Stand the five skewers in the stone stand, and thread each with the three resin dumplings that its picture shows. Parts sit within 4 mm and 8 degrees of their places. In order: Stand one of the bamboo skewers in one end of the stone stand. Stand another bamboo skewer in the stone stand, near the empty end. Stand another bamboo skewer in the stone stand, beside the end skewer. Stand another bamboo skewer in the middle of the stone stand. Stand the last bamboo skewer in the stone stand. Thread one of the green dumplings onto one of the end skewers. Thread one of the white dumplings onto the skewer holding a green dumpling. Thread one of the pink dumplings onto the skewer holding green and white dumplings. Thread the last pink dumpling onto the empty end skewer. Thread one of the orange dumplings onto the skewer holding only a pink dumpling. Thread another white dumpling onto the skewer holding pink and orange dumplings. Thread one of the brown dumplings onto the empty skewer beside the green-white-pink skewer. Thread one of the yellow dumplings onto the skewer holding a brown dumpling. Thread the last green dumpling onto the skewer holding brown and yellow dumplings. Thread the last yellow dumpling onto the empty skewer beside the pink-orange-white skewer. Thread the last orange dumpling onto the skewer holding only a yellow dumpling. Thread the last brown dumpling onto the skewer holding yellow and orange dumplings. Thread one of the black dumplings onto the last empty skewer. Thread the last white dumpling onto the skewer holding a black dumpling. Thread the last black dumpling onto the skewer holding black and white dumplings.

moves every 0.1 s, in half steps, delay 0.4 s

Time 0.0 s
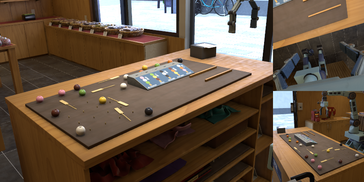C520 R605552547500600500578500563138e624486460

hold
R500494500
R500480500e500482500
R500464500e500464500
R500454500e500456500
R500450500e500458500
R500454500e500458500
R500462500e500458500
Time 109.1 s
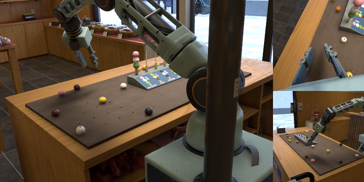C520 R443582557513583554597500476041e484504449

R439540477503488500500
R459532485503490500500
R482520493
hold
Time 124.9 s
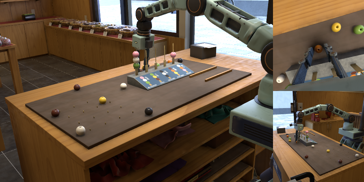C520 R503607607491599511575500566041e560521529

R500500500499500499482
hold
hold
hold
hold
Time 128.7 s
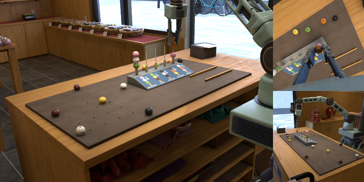C520 R545575621494599512589500545028e581504530

R500508500
R500504500
R500502500
hold
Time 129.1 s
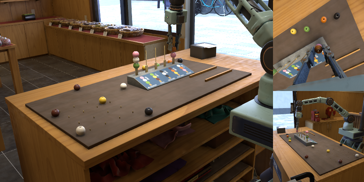C520 R545581621494599512589500545028e581504530

hold
R500502500500500500513
hold
R500502500
hold
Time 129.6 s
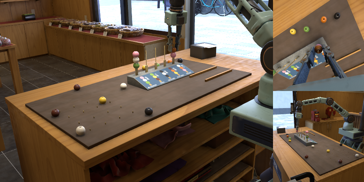C520 R545582621494599513589500545028e581504530

R500490500
R500470500
R500450500
R500436500
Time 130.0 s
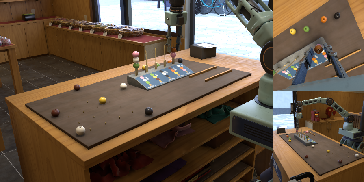C520 R545582621494599512589500545041e580504530

R496434490503504500500
R488440472506512500500
R474450449511518500500
R464466425516522498500
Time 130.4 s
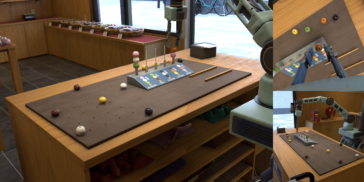C520 R545574621494599513589500545041e581504529

R455480409516526498500
R452488406516528498500
R452496409516528498500
R449502409518530498500
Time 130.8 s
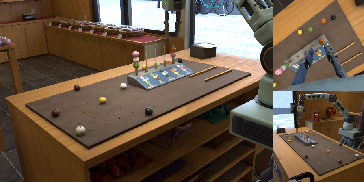C520 R541562613495598519593497535041e580495521

R445506413518532498500
R438512414521536498500
R433518423521538498500
R426526433521536498500
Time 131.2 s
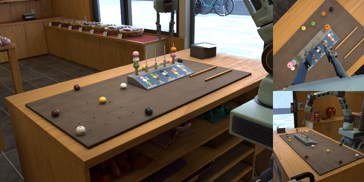C520 R530560592502595533599493515041e578481499

R420534444520534497500
R416540452518532498500
R415548459518530498500
R415554464517528500500
